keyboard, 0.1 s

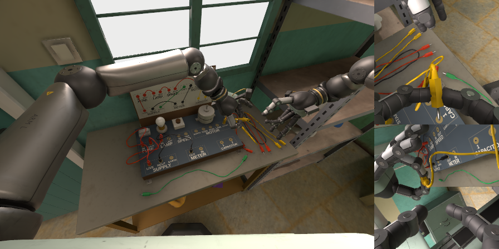R 298 402 370, -87 48 -13, 50 84 -19, 21, tips 0 -20 144, 23 98 133, 0 19 146, -23 103 129. L 215 439 382, 67 73 -15, -33 12 -94, 6, tips 0 13 127, 23 -78 145, 0 -11 130, -23 -78 145. Base. Head -1 50. Camera 659, 0 77 64, 100 0 0

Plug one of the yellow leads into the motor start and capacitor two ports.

L> d9 f1 s2 e1 l4 x6
